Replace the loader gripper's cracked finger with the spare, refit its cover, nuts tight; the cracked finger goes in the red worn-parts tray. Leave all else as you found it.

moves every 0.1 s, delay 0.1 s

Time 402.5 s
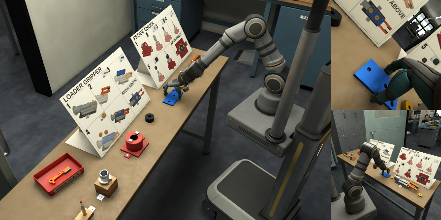C542 R511761560500600500412500547063t513502605i518578606m504578605e594661555

Rt500504500i500497500m500495501
Rt500499500i500497500m500495500
Ri500497500
Ri500497500m500495500
Ri500497500m499500500
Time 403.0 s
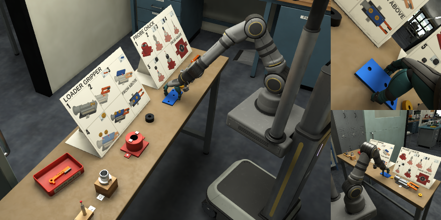C542 R511760560500600501412499547058t513503605i518574606m504573605e594661555

Ri500496500
Rm500501500
Ri500496500
Rt500501500i500500499m500499500
Rt500507500i500496500m500497500
Rt500514500i499492500m500495500
Rt501517500i499490500m500494500
R500500501
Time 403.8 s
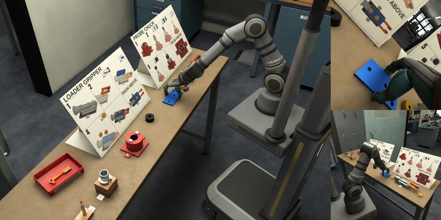C542 R511760560500600500412500547054t513505605i518571605m503572605e594661555

R500497501t501517499i500488499m500493499
R500490501t501516499
R500482501
R501475501
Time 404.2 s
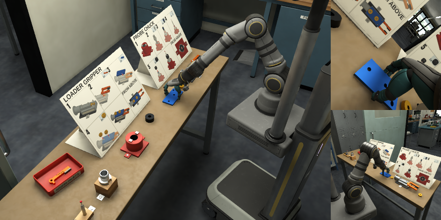C542 R511759560500600500412500547053t513505605i518570605m503571605e595661555

R501474500
R501481500
R500490500
hold
